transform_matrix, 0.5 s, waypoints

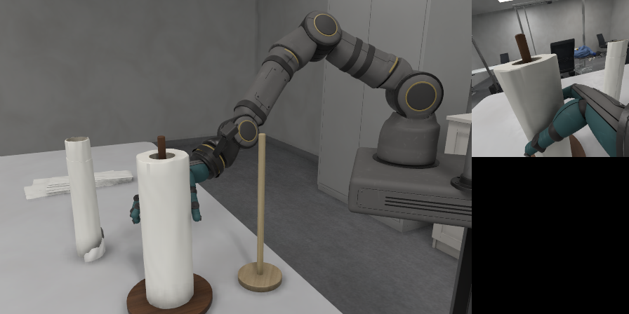R 434 497 152, -24 79 -56, 96 29 0, 81, tips 13 -9 104, 18 88 105, 3 88 105. Camera 141 985 406, 33 -90 -27, -94 -34 0
matrix: -0.167 0.956 -0.240 0.434 0.536 0.293 0.792 0.497 0.828 0.004 -0.561 0.152; gripper: 0.081; thumb: 0.013 -0.009 0.104; index: 0.018 0.088 0.105; middle: 0.003 0.088 0.105

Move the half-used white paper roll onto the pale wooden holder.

matrix: -0.166 0.956 -0.240 0.434 0.536 0.292 0.792 0.496 0.828 0.003 -0.561 0.152; gripper: 0.057; thumb: 0.013 -0.001 0.105; index: 0.018 0.081 0.105; middle: 0.003 0.078 0.105
